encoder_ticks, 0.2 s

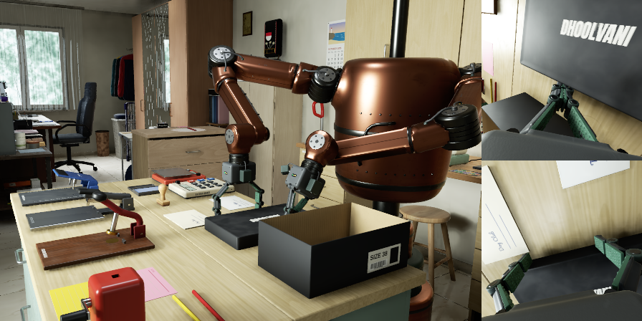R joints 44 104 -82 133 70 -50 3, 345 -487 791, -1 0 -100, -71 71 0, 138. L joints 81 -1 -91 85 44 -62 160, 497 -323 812, 36 -35 -87, -61 61 -50, 0. Torso joints 388. Camera 1605 -182 1212, -96 -23 -18, -23 97 1
2546,3228,1120,3559,2847,1480,2081,138,2965,2038,1015,3011,2552,1337,3868,0,388

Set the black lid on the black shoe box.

2547,3226,1121,3559,2845,1481,2084,138,2964,2036,1015,3012,2551,1337,3869,0,388
